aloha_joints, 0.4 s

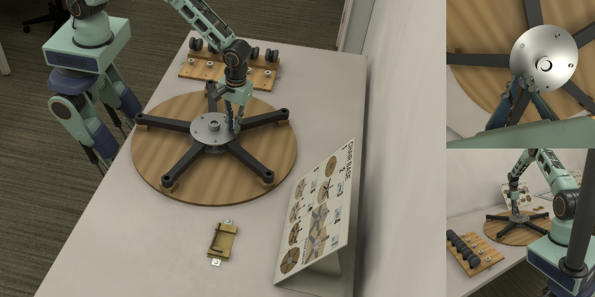R joints 25 53 10 75 -10 54 -85, 603 -194 80, 0 0 -100, -95 30 0, 15. Torso joints 387. Base. Camera 848 -1335 1116, -17 69 -70, 97 25 1
[0.428, 0.920, 0.171, 1.301, -0.170, 0.938, -1.486, 0.11, 0.387, 0.000, 0.000, 0.000]

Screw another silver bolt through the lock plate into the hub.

[0.545, 0.944, 0.366, 1.307, -0.359, 0.955, -2.229, 0.11, 0.387, 0.000, 0.000, 0.000]
